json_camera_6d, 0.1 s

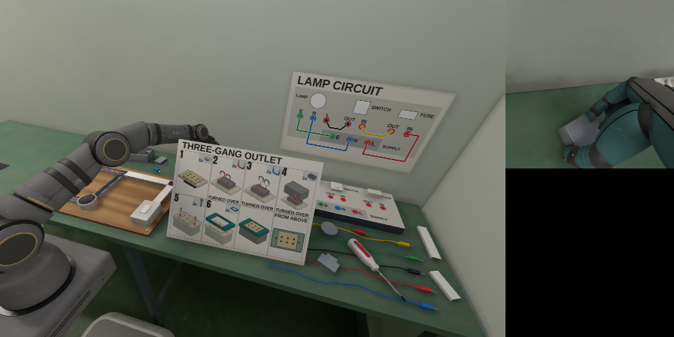R -120 5 987, -8 81 58, 95 -12 30, 21, tips 13 15 105, 13 62 106, 5 37 62. Base. Camera 600, 8 -81 -58
{"arm": {"position": [-0.120, 0.005, 0.987], "rotation": [-0.317, -0.573, 0.756, 0.945, -0.123, 0.302], "gripper": 0.021, "thumb": [0.013, 0.015, 0.105], "index": [0.013, 0.062, 0.106], "middle": [0.005, 0.037, 0.062]}, "base": [0.000, 0.000, 0.000]}

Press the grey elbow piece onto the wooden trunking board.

{"arm": {"position": [-0.120, -0.001, 0.982], "rotation": [-0.317, -0.573, 0.756, 0.945, -0.123, 0.302], "gripper": 0.020, "thumb": [0.013, 0.017, 0.104], "index": [0.013, 0.060, 0.106], "middle": [0.005, 0.037, 0.063]}, "base": [0.000, 0.000, 0.000]}
